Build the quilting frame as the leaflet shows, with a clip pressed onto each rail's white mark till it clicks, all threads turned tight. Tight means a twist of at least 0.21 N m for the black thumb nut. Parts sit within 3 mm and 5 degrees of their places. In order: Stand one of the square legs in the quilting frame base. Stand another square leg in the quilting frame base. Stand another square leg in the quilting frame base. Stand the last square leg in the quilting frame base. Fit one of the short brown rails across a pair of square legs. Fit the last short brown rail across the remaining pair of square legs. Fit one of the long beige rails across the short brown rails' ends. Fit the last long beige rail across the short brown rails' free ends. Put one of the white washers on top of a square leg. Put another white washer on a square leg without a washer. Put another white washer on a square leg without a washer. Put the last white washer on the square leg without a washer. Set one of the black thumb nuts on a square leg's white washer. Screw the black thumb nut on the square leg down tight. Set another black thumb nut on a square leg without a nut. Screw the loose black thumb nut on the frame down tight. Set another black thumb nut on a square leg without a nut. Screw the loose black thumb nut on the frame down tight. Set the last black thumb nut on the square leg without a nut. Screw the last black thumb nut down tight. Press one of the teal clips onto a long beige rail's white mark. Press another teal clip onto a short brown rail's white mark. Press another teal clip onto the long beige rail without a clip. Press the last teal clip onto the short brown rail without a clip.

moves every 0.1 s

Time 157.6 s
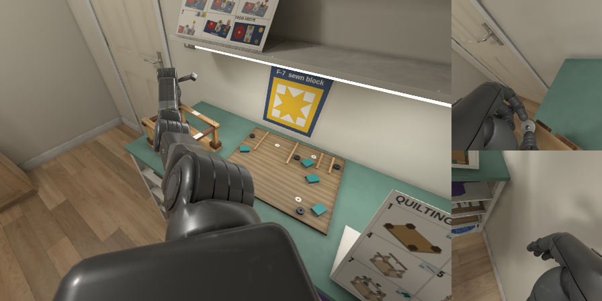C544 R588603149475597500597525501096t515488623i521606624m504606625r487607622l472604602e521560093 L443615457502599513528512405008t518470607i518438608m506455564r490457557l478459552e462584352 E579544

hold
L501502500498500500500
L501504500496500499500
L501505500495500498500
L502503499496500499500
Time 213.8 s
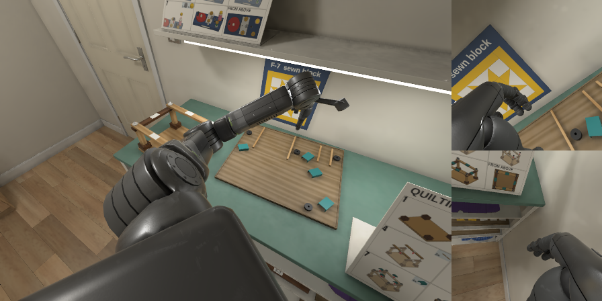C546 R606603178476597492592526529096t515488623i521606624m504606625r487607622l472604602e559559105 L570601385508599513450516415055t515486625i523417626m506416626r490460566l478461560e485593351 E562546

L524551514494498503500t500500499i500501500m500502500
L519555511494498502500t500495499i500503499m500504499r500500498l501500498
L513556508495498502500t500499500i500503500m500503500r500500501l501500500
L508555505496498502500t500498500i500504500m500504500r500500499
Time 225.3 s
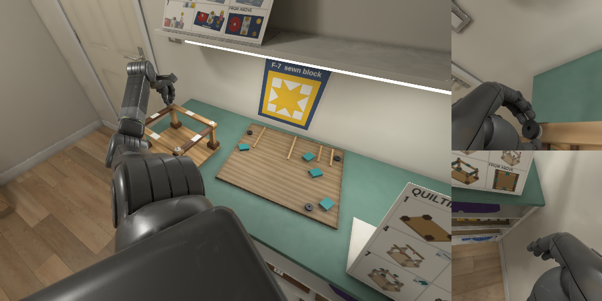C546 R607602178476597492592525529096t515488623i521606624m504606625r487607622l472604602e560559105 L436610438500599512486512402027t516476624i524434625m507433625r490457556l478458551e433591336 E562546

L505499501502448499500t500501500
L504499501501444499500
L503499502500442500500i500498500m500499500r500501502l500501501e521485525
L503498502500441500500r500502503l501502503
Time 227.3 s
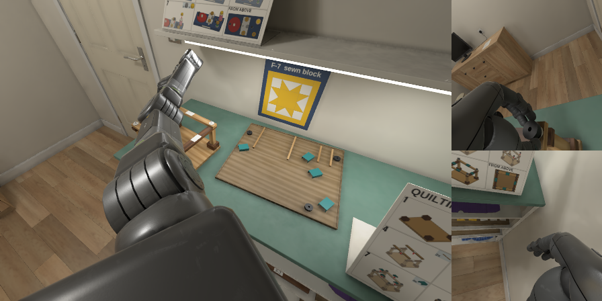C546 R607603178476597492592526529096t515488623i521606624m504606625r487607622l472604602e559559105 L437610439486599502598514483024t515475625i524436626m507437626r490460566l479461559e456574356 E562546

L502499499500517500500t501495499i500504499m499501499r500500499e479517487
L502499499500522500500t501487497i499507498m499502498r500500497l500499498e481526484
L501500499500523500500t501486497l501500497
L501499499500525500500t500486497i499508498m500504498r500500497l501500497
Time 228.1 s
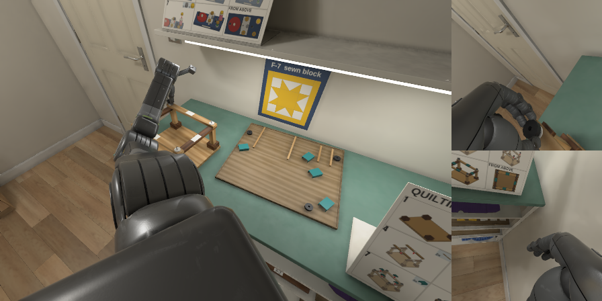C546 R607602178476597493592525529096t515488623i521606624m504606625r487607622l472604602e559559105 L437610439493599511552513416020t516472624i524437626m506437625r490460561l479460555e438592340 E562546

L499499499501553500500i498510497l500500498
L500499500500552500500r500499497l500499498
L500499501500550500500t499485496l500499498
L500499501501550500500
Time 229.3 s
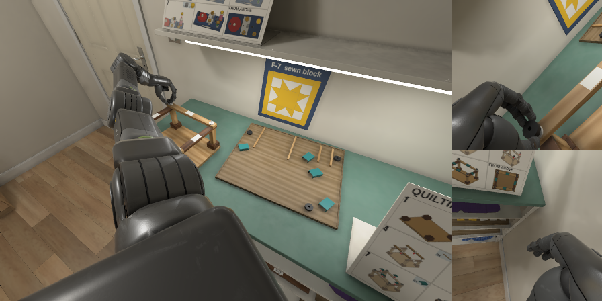C546 R607602178476597492592525529096t515488623i521606624m504606625r487607622l472604602e560559105 L436610439511599509425514435020t514472624i524437626m506437625r490458556l478458551e439567350 E562546

hold
hold
L501498500500499500500t500490498i499507498m500504499r500499500
L502498500500497500500t500497499i500502499m500501499r500499500
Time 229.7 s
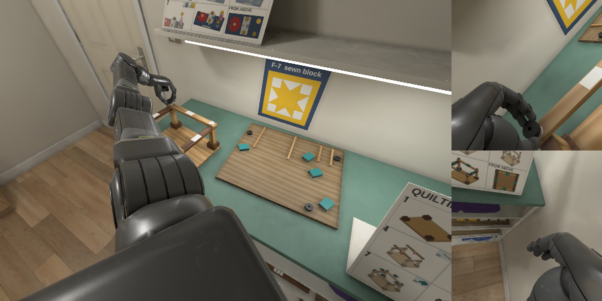C546 R607602178476597492592525529096t515488623i521606624m504606625r487607622l472604602e560559105 L436610439511599509425514435020t514473624i524437626m506437625r490458556l478458551e439566351 E562546

L503499501498489502500t500501500i500499500m500499500r500501500
L503500500496481504500t500501500i500498500m500499500r500501500
L503499500495477504500t500501500i500498500m500498500
L503499500495476503500t501502500i500497500m500497500
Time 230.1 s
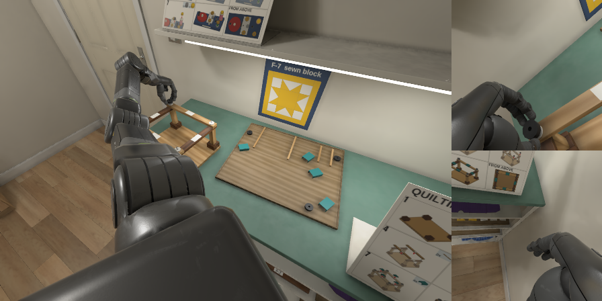C546 R607602178476597492592525529096t515488623i521606624m504606625r487607622l472604602e560559105 L436610439504600505443507418025t514475624i524435626m506435626r490458556l478458551e435577345 E562546

L503499500495470503500t501505500i499493500m500494500r500500502l500501501e497520489
L502499500495460503500t501504500i500495500r500500504l500502504
L502499501496451501500t500501500i500497500m500497500r500501503l500501503
L502499500498448500500t500499500r500501506l501501505
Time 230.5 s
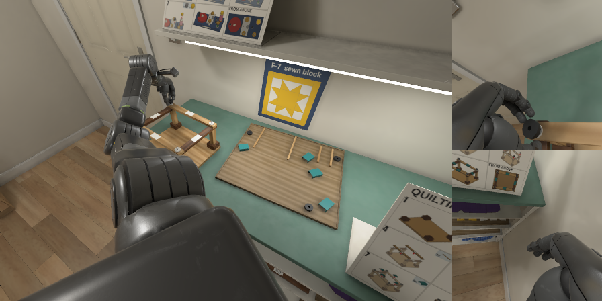C546 R607603178476597492592526529096t515488623i521606624m504606625r487607622l472604602e560559105 L436611439500600500497500400033t515478624i524429626m506430626r490459560l478460554e434584341 E562546

L503499500500445500500
L502498500500445500500r500500504l500500503
L502498501500445500500r500500502l500500502
L502499501500445500500r500500502l500500502
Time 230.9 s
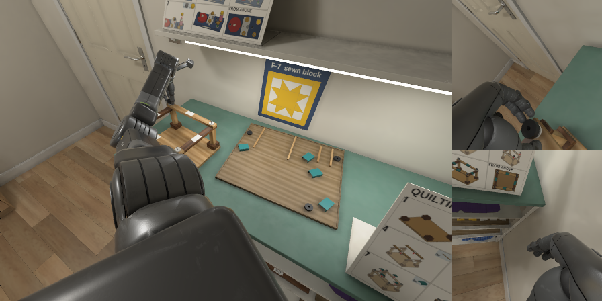C546 R607603178476597492592525529096t515488623i521606624m504606625r487607622l472604602e560559105 L437611439500600500566500425032t515477624i524429626m506430626r490460564l478460558e438583345 E562546

L501499500500455501500
L500497499500474501500
L500497499r500500501l501501501
hold
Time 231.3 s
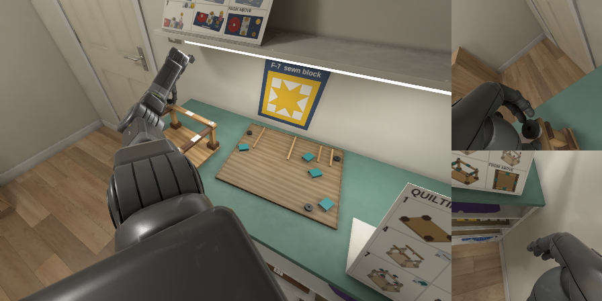C546 R607603178476597492592525529096t515488623i521606624m504606625r487607622l472604602e559559105 L437610439500600500587500450032t515477624i524429626m506430626r490460566l479461560e443577350 E562546

hold
L502499499500501500500t500497500i500504500m500503500
Lt500495500i500506500m500505500
L502500500500503500500t500495500i500506500m500505500
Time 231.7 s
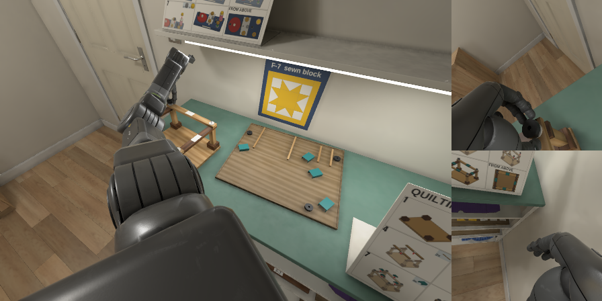C546 R607603178476597492592525529096t515488623i521606624m504606625r487607622l472604602e559559105 L437611439500600500586500450025t515474624i524434626m506433626r490460566l479461560e443578350 E562546

L502499500500508500500t500495500i500507500m500506500
L502500499500524500500t501500500i500504500m500506500
L501500499500539500500t500496499i499503499m500502499e480520480
L500500498500547500500t500489497i499505498m500503498r500500498l500499498
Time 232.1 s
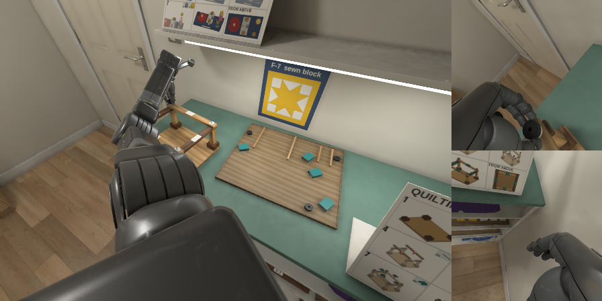C546 R607602178476597492592526529096t515488623i521606624m504606625r487607622l472604602e559559105 L437610439500600500561500421022t516474625i524436626m506437625r490460566l479461560e439582346 E562546

L500499499500549500500t500482495i499507497m500504497r500500497l501500497
L501498499501550500500i499509497
L501498500501550500500i498510497m500506498r500500497l501500497
L501498500501550500500r500500497
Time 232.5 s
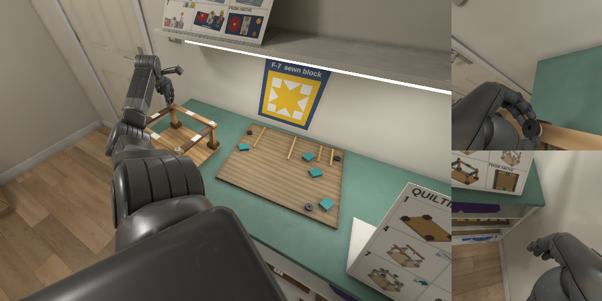C546 R607602178476597492592525529096t515488623i521606624m504606625r487607622l472604602e560559105 L437610439500600500496500400020t516471624i524436626m506437625r490460563l479461556e434585341 E562546

L501498500500549500500l500500497
L501498500501543500500r500500497l500500498
L501498500501537500500
L501498500500532500500r500499497l500499498
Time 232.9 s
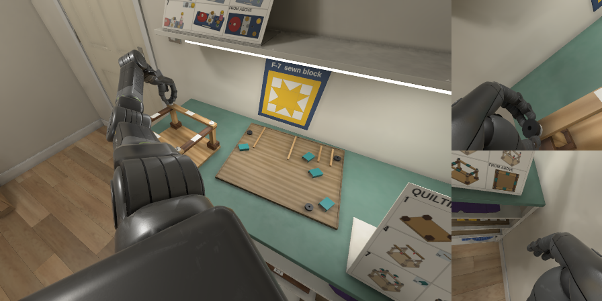C546 R607602178476597492592525529096t515488623i521606624m504606625r487607622l472604602e560559105 L437611439501600500442501418020t516471624i524436626m506437625r490460559l479461554e436576346 E562546

L501498499500521501500
hold
Lt499484496r500499498l500499499
L500498499500500500500
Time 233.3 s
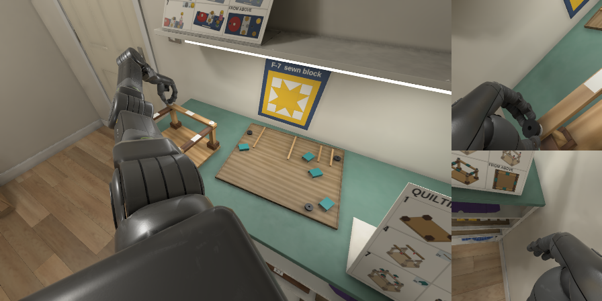C546 R607602178476597492592526529096t515488623i521606624m504606625r487607622l472604602e559559105 L436610439500600500432500427020t516471624i524436626m506437625r490459557l479459552e439569350 E562546

hold
Lr499499499l500499499
hold
L502499500t500491498i499505499m500503499r500499500
L502499500500499500500t500499500i500501500m500501500r501501500l500501501
L502499500500492500500t500501500i500499500m500499500
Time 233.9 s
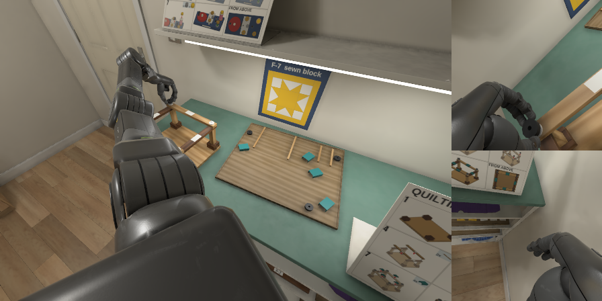C546 R607602178476597492592525529096t515488623i521606624m504606625r487607622l472604602e560559105 L436610439501600500432500426021t515472625i524435626m506436625r490458556l478458551e439569350 E562546

L502499499500480500500t500501500i500499500m500498500
L502499499500471500500t500502500i500498500m500498500
L502499499500464500500t500502500i500497500m500497500e493533482
L502499500500457500500t500504500i500495500m500496500r499500503l501500502
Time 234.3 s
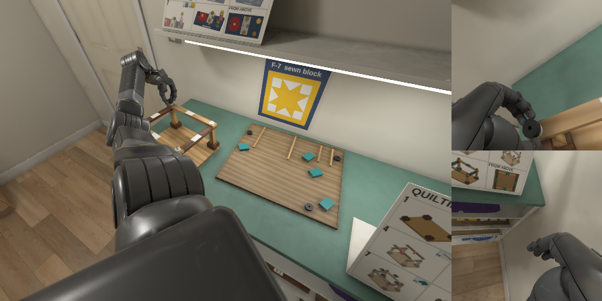C546 R607602178476597492592525529096t515488623i521606624m504606625r487607622l472604602e560559105 L437610439500600500462500407026t515474625i524433626m506433626r491459556l478459552e435581344 E562546

L502499500500450500500t500503500i500497500r499501503
L502499500500446500500r500501507l501501505
L502499500500445500500
L502499500500446500500l500500503
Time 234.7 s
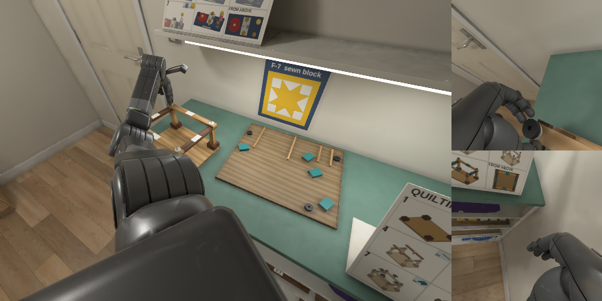C546 R607603178476597492592526529096t515488623i521606624m504606625r487607622l472604602e560559105 L437611439500600500533500405032t515477625i524430626m506430626r490460563l479460556e436587342 E562546

L502498501500446500500r500500502l500500502
L502498501500449500500r500500502l500500502
L502498500499454500500
L500498499500468501500
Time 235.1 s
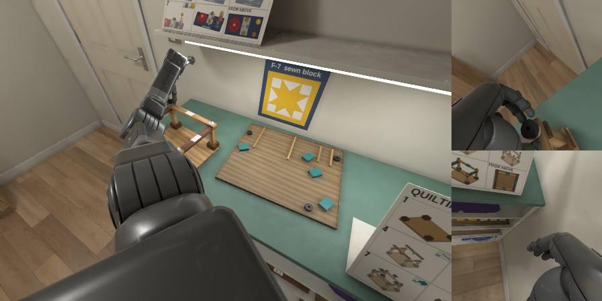C546 R607603178476597492592526529096t515488623i521606624m504606625r487607622l472604602e559559105 L437611439501600500586500449032t515477625i524430626m506430626r491460565l479460559e445579350 E562546

L499497499500485501500l500501501
Lr499500501
hold
hold
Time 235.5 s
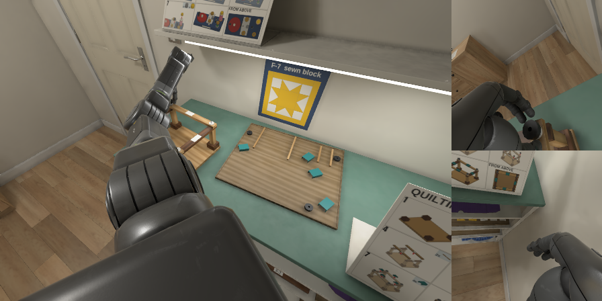C546 R607603178476597492592525529096t515488623i521606624m504606625r487607622l472604602e559559105 L436611439500600500592500461032t515477625i524430626m506430626r490460566l478461560e447576352 E562546

Lt500494500i500507500m500505500
L503499500500501500500m500506500
L503499499500503500500t500494500i500508500m500506500
L502499499500508500500i500508499m500506499
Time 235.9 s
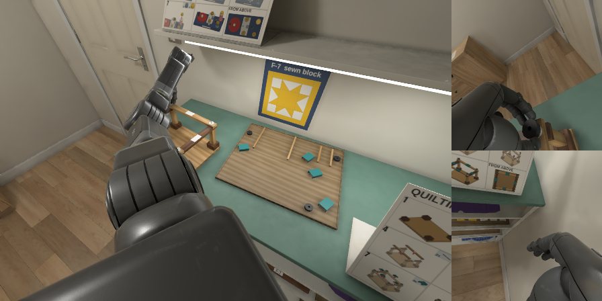C546 R607603178476597492592526529096t515488623i521606624m504606625r487607622l472604602e559559105 L437611439500600500591500460023t515473625i524435626m506435626r490460566l478461560e447577352 E562546

L502500499500524500500t500496499i499504499m500502499
L503500499500539500500t501489497i499505498m500503498r500499498l501499498
L501500498500549500500t501482494i498507497m500505497r500500497e475523475
L500499499500553500500t501482494i498509497m500506497l501500497
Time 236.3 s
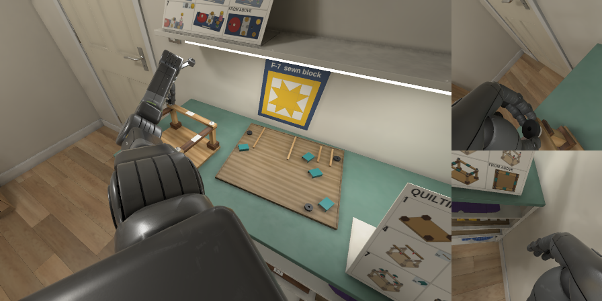C546 R607603178476597492592525529096t515488623i521606624m504606625r487607622l472604602e559559105 L437611439500600500564500423020t515472625i524436626m506436625r490460564l479460558e440584345 E562546

L500499499500555500500t501484495m500507498r500500497l501500497
L501499500501555500500r500500497
L501499500501555500500i499510497r500500497l500500498
L500499500500552500500r500500497l500500498
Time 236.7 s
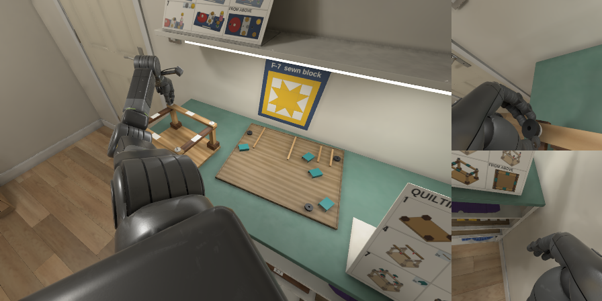C546 R607603178476597492592525529096t515488623i521606624m504606625r487607622l472604602e560559105 L437611439500600500502500400020t515471624i524436626m506436625r490460561l479460556e435586341 E562546

L501498500500545499500
L501498500501535499500m500507497r500499497l500499498
L502498500501528500500
L502499500500525501500
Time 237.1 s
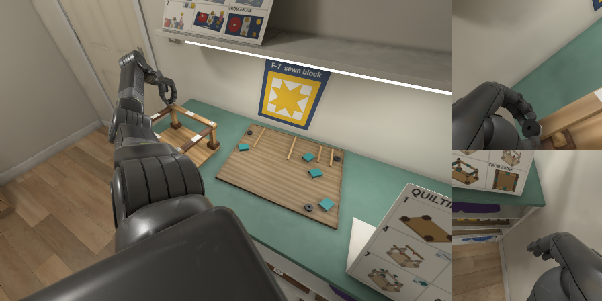C546 R607603178476597492592526529096t515488623i521606624m504606625r487607622l472604602e560559105 L437611439501600500447501415020t515471624i525436626m506436625r490460558l478460553e437576347 E562546

L501498499500522501500r500499498l500499498
L500498499500513500500
hold
Lr500498499
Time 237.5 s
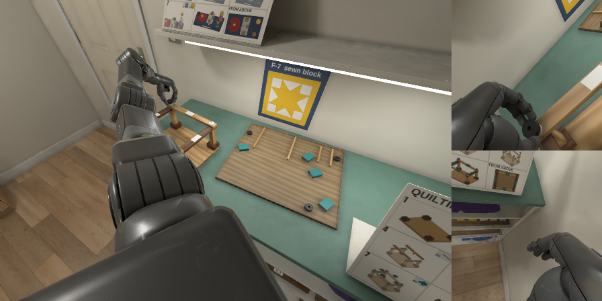C546 R607603178476597492592526529096t515488623i521606624m504606625r487607622l472604602e559559105 L436611439501600500428501431020t515471624i525437626m506436625r490459556l478459551e441565352 E562546

L501498499
hold
hold
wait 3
L502498499
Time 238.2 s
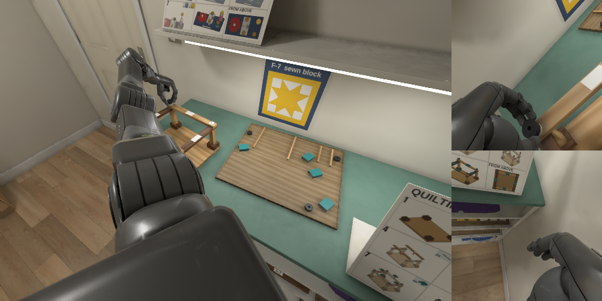C546 R607603178476597492592525529096t515488623i521606624m504606625r487607622l472604602e559559105 L436611439501600500428500430020t515471624i525437626m506436625r490457556l478459551e441565352 E562546

hold
hold
L502498499500499500500t500486496i498509497m500506498
L502498499500497500500t500494499i499504499m500503499
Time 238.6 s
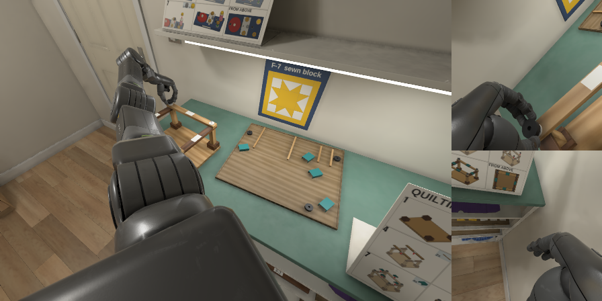C546 R607603178476597492592525529096t515488623i521606624m504606625r487607622l472604602e559559105 L437611439501600500429500430020t515471624i524437626m506436625r490457556l478459551e441566352 E562546

L502498499501489500500t500501500i500499500m500499500
L502498499502480499500
L501499498503475498500t501501500i500498500m500498500
L501498499503474498500t501502500i500498500m500498500
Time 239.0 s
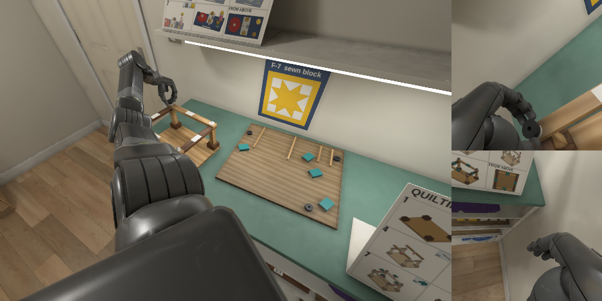C546 R607603178476597492592525529096t515488623i521606624m504606625r487607622l472604602e560559105 L437611439502600503446503416024t515473624i525435626m506434625r490457556l478459551e436579345 E562546

L502499499503469499500t501504500i500496500m500496500
L503499499502459499500t500504500i500495500m500496500r500502504l500500503e501532484
L503500499502450500500t500502500l500501503
L503499500501445500500i499498500r500502507l501502506
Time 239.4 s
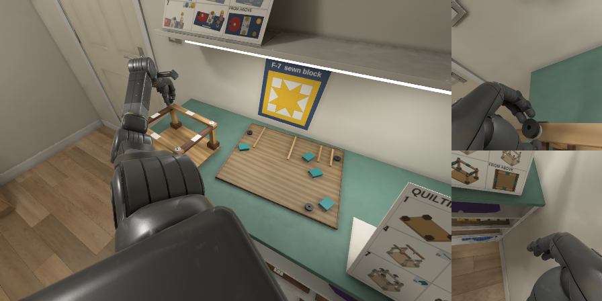C546 R607602178476597492592525529096t515488623i521606624m504606625r487607622l472604602e560559105 L437610439500600506498506400032t515477624i525430626m506430625r490459559l478459553e436590339 E562546

L503498501501443500500l501501504
L503498501500442500500l500500503
L503499501500443500500r500500502l500500502
L502499501499450500500r500500502
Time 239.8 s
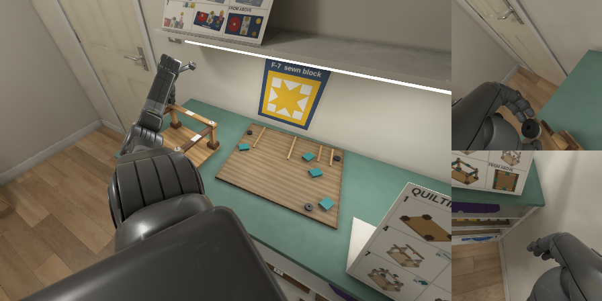C546 R607602178476597492592525529096t515488623i521606624m504606625r487607622l472604602e560559105 L437611439496600505569507428032t515477624i524429626m506430625r490459563l478460557e443589345 E562546

L501498501499458501500r500500502
L500497500499464501500r500500502l501500501
L500497499500475501500
L500498499500488500500
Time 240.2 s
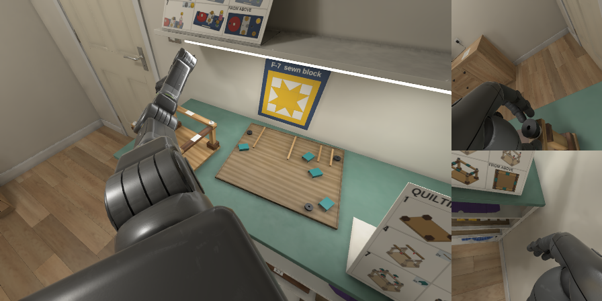C546 R607602178476597492592526529096t515488623i521606624m504606625r487607622l472604602e559559105 L437610439493600502595507471032t515477624i524429626m506430625r490460566l479460559e452579353 E562546

hold
hold
hold
hold
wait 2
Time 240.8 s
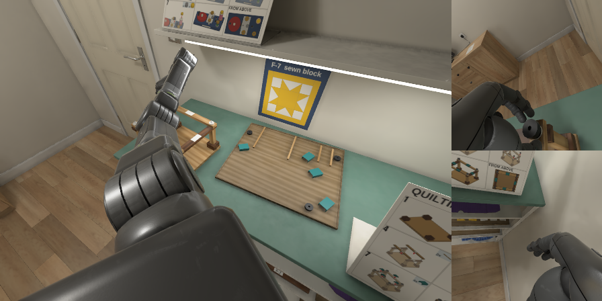C546 R607602178476597492592525529096t515488623i521606624m504606625r487607622l472604602e559559105 L437610439493600502596507473032t515477624i524429626m506430625r490460566l479460559e453578354 E562546

L502499500
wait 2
Lt500498500i500503500m500502500
L502499500500502500500t500495500i500506500m500505500
L502499499500504500500i500506500m500505500
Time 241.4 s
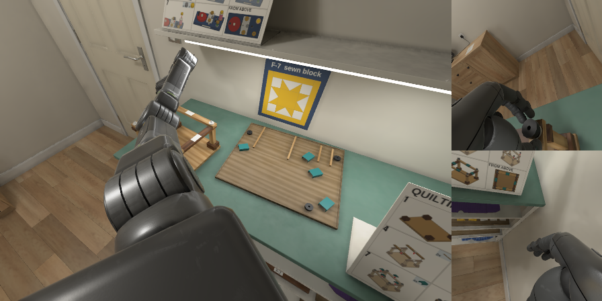C546 R607602178476597492592525529096t515488623i521606624m504606625r487607622l472604602e559559105 L437610439493600502596507472028t515475624i524432626m506431625r490460566l479460559e453578354 E562546

L502499499500507500500t500495500i500507500m500505500
L502499499500519500500t500496500m500506500
L502500499500532500500t500497499i500503499m500502499e481527479
L501500498500541500500t500490497i499505498m500503498r500500498l500500499
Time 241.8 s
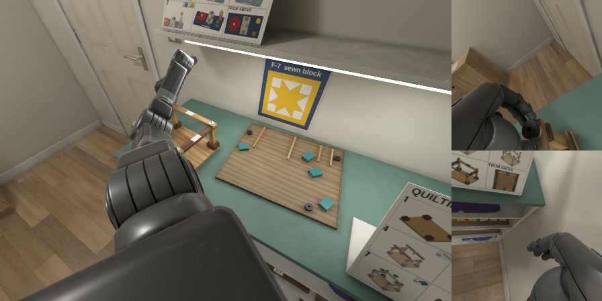C546 R607602178476597492592526529096t515488623i521606624m504606625r487607622l472604602e559559105 L437610439494600503589507455022t516473625i524436626m506436626r490460566l479460559e447584349 E562546

L500500498501549500500t500484495i499507497m500505497r500500497l500500497
L499499499501556500500t500484495i499508497m500506497
L499498499501558500500i499509498m500507498r500500497
L499498499500557500500i498509498r500500497l501499498
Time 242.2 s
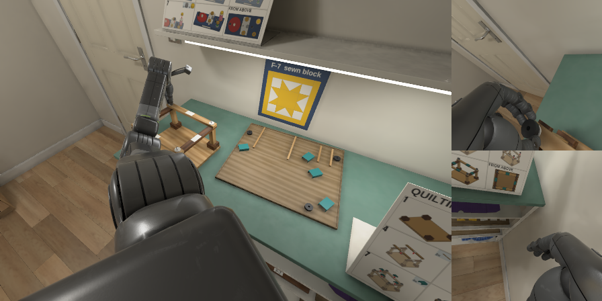C546 R607602178476597493592525529096t515488623i521606624m504606625r487607622l472604602e559559105 L437611439498600506529506404020t516471624i524437625m506435625r490460563l479460556e439593340 E562546

L500498500501556500500l501499498
L500498501501554500500i498509497m500508497r500500497l500499498
L501498501501544500500
L502498500501530499500r500500497l500500498
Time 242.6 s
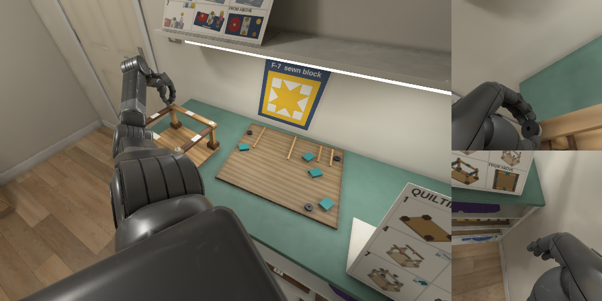C546 R607602178476597492592525529096t515488623i521606624m504606625r487607622l472604602e560559105 L436611439503600506459507409020t516472624i524437626m506436625r491460560l479459554e437585342 E562546

L502498500500522499500
L502498500500519500500t499487497i499507498m499506498r499499498l500499498
L501498500500518501500t499490497i499506498m500505498
L502499500500518500500l500499499
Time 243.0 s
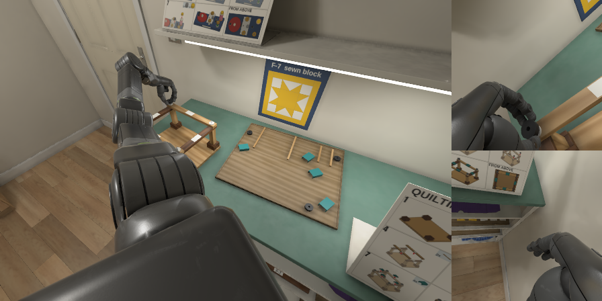C546 R607602178476597492592526529096t515488623i521606624m504606625r487607622l472604602e560559105 L436611439505600505435507424020t516472624i524437626m506436625r490459557l478458552e438575348 E562546

L501498500500515500500r500499499
L501498499500509500500i499505499l500500499
hold
L501498499r500498499
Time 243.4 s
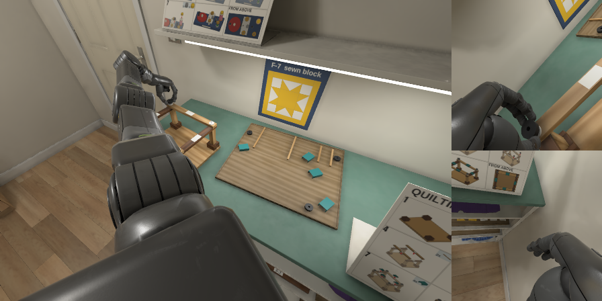C546 R607602178476597492592526529096t515488623i521606624m504606625r487607622l472604602e559559105 L436611439506600505425507434021t516472624i524437626m507436625r490458556l478458551e441565352 E562546

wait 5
L501497499
hold
hold
hold
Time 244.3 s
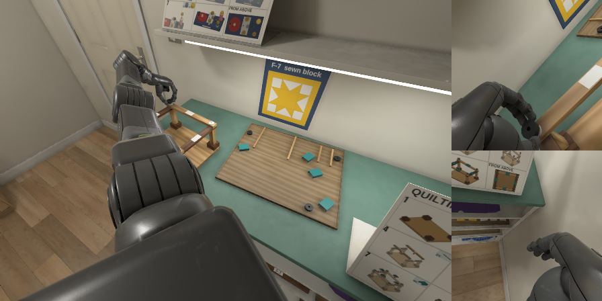C546 R607602178476597492592525529096t515488623i521606624m504606625r487607622l472604602e560559105 L436611439506600504425507434021t516472624i524437626m507436625r490457556l478458551e441564352 E562546

L502498499500499501500t500493499i499504499m500503499
L502498500500497501500t500499500i500501500m500501500
L502499500499490501500t500501500i500499500m500499500
L502498500498482501500t500501500i500498500m500498500
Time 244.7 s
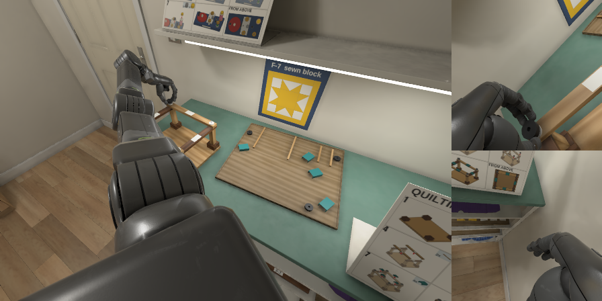C546 R607602178476597492592525529096t515488623i521606624m504606625r487607622l472604602e559559105 L436611439504600504431506428024t516474624i524436626m507435626r490457556l478458551e440569351 E562546

L502499499498477502500t500502500i500497500m500498500e486534481
L502498499498477502500t500502500i500497500m500497500
L503500499497472502500t500503500i500497500m500497500
L503499500497460501500t500501500i500496500m500497500r500501502l500501501
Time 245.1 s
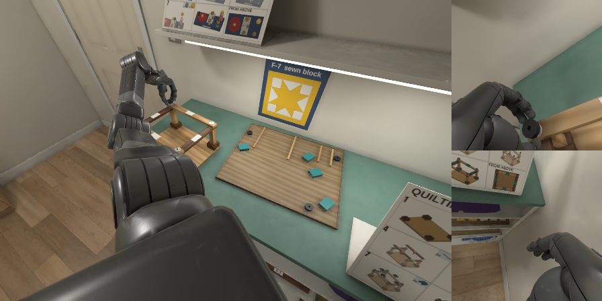C546 R607602178476597492592525529096t515488623i521606624m504606625r487607622l472604602e560559105 L437610439500600501462501407029t516476624i524432626m507431625r490457556l478458551e436580344 E562546

L502500500498451501500r500502504l500502504e500522489
L502499500499446500500r500504505l501503504
L503499500500446499500i500499499r500502506l501501505
L502498501500446500500r500500504
